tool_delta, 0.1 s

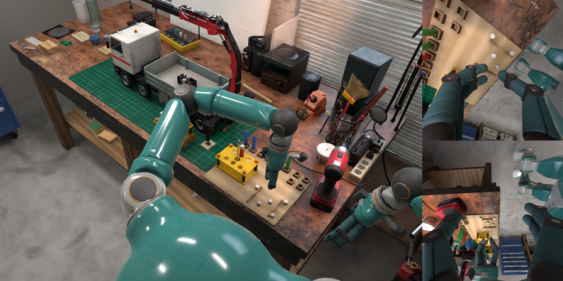R 341 745 478, -25 94 22, -67 0 -74, 110, tips 0 -64 146, 12 63 147, -12 63 147. L 185 797 664, -2 100 2, -18 1 -98, 18, tips 0 18 146, 12 -17 147, -12 -17 146. Base. Camera 1735, 0 69 73, 100 0 0

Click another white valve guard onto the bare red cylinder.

R500500500500500500501t500500500i500500500m500500500 L501504541499500503501t500500500i500501500m500501500 B500500500
